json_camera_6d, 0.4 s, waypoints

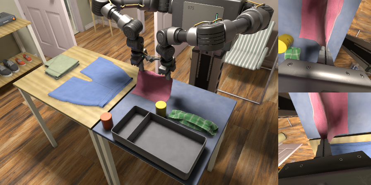R 16 -149 1307, 18 60 78, -52 73 -44, 2. L 169 -88 1226, 18 60 78, 52 -73 44, 2. Camera 913, -7 -74 -67
{"right": {"position": [0.016, -0.149, 1.307], "rotation": [0.832, 0.329, -0.448, -0.525, 0.729, -0.440], "gripper": 0.002}, "left": {"position": [0.169, -0.088, 1.226], "rotation": [-0.832, -0.328, 0.447, 0.524, -0.729, 0.440], "gripper": 0.002}}

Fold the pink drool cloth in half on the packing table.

{"right": {"position": [0.034, -0.148, 1.340], "rotation": [0.831, 0.327, -0.450, -0.508, 0.776, -0.374], "gripper": 0.000}, "left": {"position": [0.186, -0.087, 1.260], "rotation": [-0.832, -0.327, 0.449, 0.506, -0.780, 0.369], "gripper": 0.000}}
